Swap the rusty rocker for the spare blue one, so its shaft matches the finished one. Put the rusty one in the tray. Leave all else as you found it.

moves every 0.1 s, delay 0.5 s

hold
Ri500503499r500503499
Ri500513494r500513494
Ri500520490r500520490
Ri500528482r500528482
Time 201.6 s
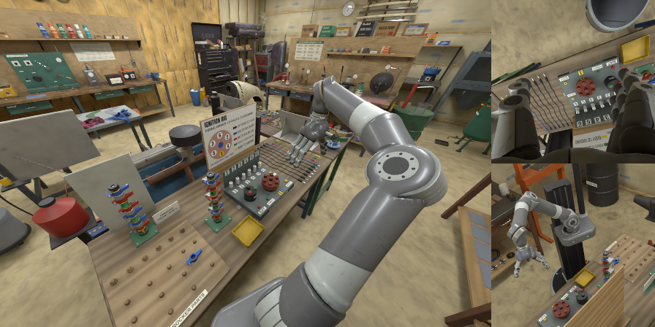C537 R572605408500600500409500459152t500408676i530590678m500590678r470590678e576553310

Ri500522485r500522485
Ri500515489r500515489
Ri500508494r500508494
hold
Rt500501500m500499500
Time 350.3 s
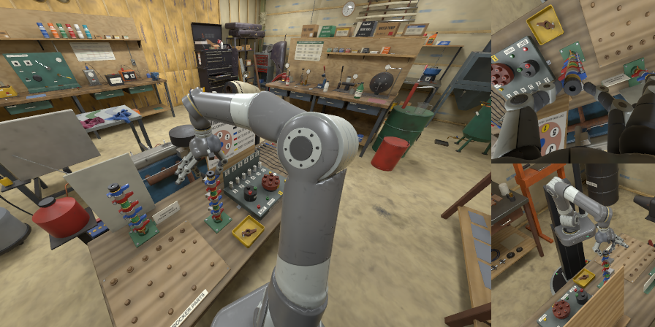C537 R462610382500600500415500447039t500468676i530624657m500530678r470624657e530535310

hold
hold
R500500501500500500500t500502500m500498500
Rt500505500m500496500
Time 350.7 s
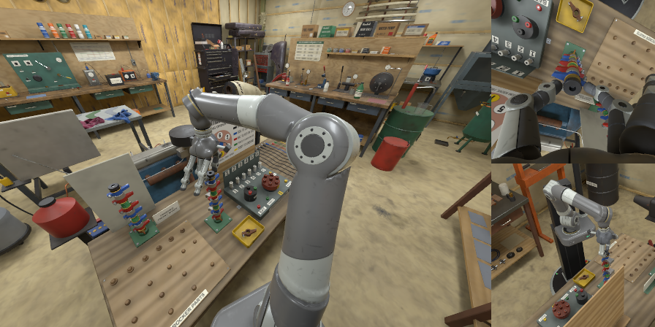C537 R462610382500600500468500405039t500468676i530624657m500530678r470624657e534538314

R500500500
Rt500505500m500496500
Rt500505500m500496500
R500500500500503500500t500505500m500496500
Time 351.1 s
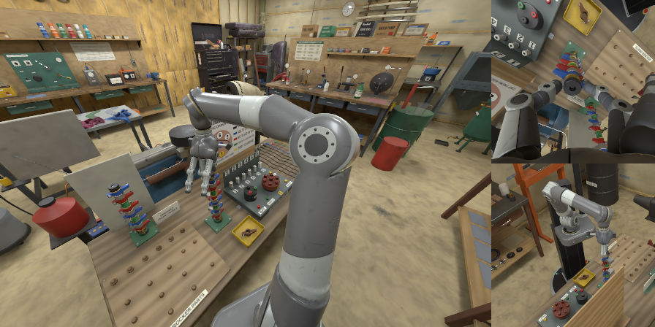C537 R462610382500600500478500403039t500468676i530624657m500530678r470624657e534538315

R500500500500521500500t500504499m500494499e497498497
R500500500500541500500t500513495i500495505m500479492r500495505
R500500500500550500500t500522490i500493506m500466484r500493506
R500500500500551500500t500525489i500493506m500462481r500493506e490495491
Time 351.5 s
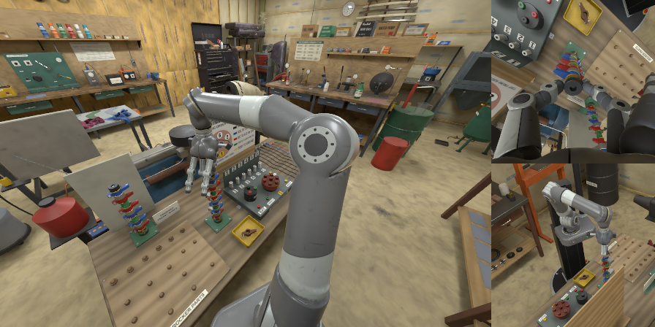C537 R462610382500600500478500402030t500472676i530624657m500526678r470624657e534538315

R500500500500551500500t500526489i500492506m500462481r500492506
R499499500500551500500i500492506r500492506
R499499500500551500500i500492506r500492506
R499499500500551500500i500492505r500492505e493497495
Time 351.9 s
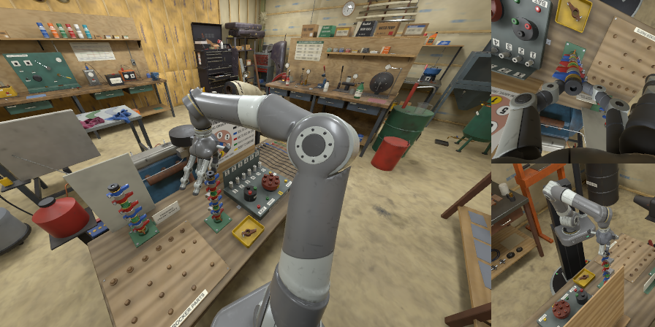C537 R462610382500600500448500415027t500474676i530624658m500524678r470624658e533537313

R499499501500550500500i500492505r500492505
R499499501500549500500i500493504r500493504
R499499501500549500500i500492504r500493504
R500499501500548500500
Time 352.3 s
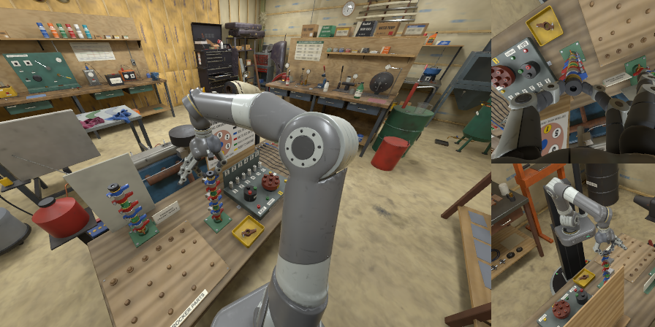C537 R462610382500600500403500478025t500475675i530615665m500523677r470614665e528535309

R500499501500548500500i500494503r500495503
R500499501500549500500i500494503r500496502
R500499501500549500500e497500498
R500499502500549500500
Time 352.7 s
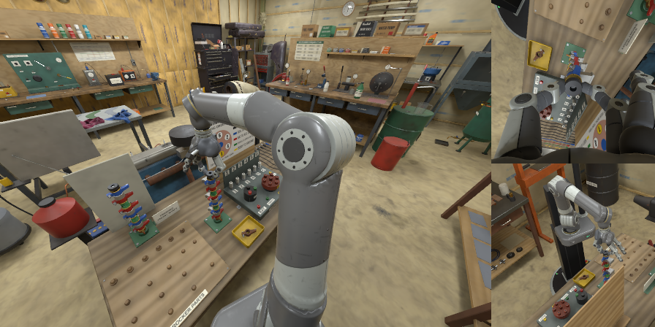C537 R462610382500600500415500553024t500475675i530605671m500523677r470605671e525534307

R500499502500548500500
R500499501500548499500m500463482r500499500
R500499501500549499500
R501499501500549500500
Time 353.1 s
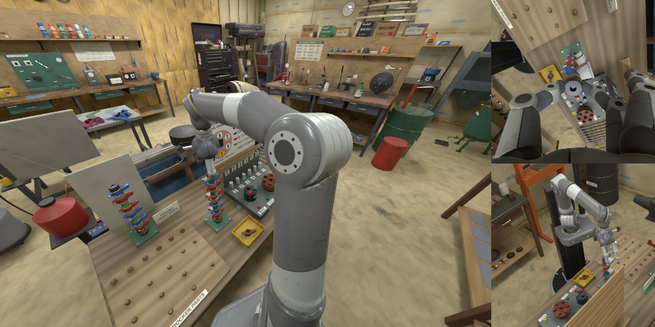C537 R462610382500600500474500597024t500475675i530598675m500523677r470599675e522533304

R501499501501549500500r500498501
R501499501500549500500
R501499501500548500500e500499500
R501499501500548500500
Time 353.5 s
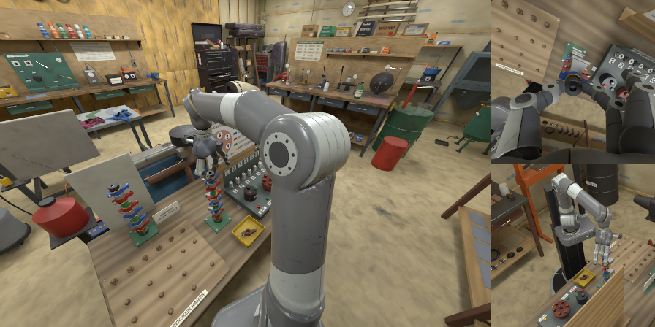C537 R462610382500600500555500583025t500475675i530595676m500523677r470597676e519532302

R501499501500549500500
R501499501500549500500
R501499500500549500500
R501499500500547500500
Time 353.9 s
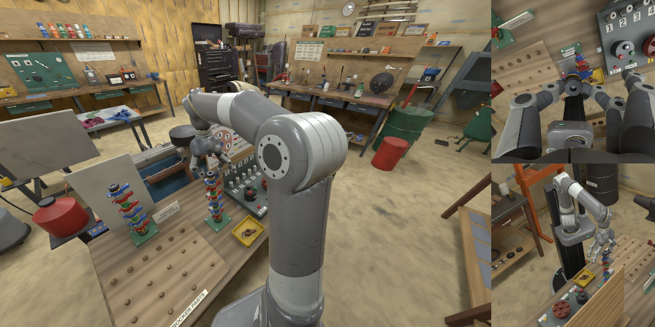C537 R462610382500600500595500531025t500475675i530595676m500523677r470595676e518532301

R501499500500531500500
R501499500500512500500
hold
hold
